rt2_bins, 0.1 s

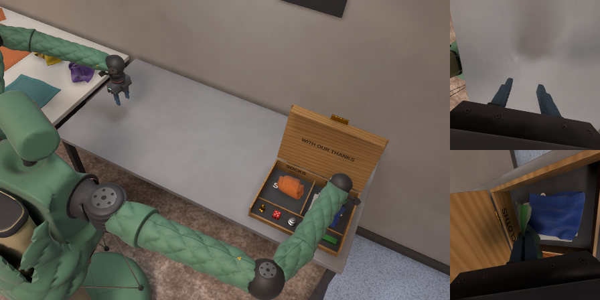R 653 -921 910, 44 -2 -90, -89 5 -45, 3. L 690 155 962, 0 0 -100, 98 -18 0, 50. Base. Camera -353 -814 2258, 58 23 -78, 42 -91 4

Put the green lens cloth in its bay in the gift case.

0 123 128 126 127 127 128 253 128 128 128 128 128 128 139 128 128 128
